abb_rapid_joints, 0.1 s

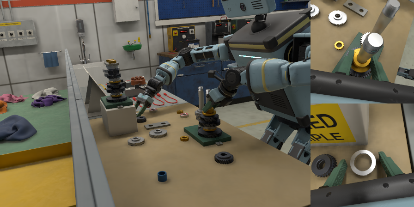R joints 110 62 -107 90 -122 25 38, 651 -387 19, 69 16 -71, 22 -97 0, 74. L joints 120 57 -100 130 -95 37 1, 437 95 138, 22 -68 -70, -95 -32 1, 37. Torso joints 392. Base. Camera 969 1089 475, -28 -93 -26, -95 31 -8
T_ROB_R: MoveAbsJ [110.5,61.6,-107.0,89.6,-121.6,25.1,37.5], vmax, fine, tool0;
T_ROB_R: g_MoveTo 74.3;
T_ROB_L: MoveAbsJ [120.1,57.5,-100.3,129.7,-95.2,37.4,1.4], vmax, fine, tool0;
T_ROB_L: g_MoveTo 37.1;
Set_torso [392.1];
Set_base [0.0,0.0,0.0];

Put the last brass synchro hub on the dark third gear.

T_ROB_R: MoveAbsJ [110.1,61.4,-106.9,89.3,-122.0,24.9,37.8], vmax, fine, tool0;
T_ROB_L: MoveAbsJ [119.9,57.4,-100.3,129.6,-95.3,37.4,1.4], vmax, fine, tool0;
T_ROB_L: g_MoveTo 25.4;
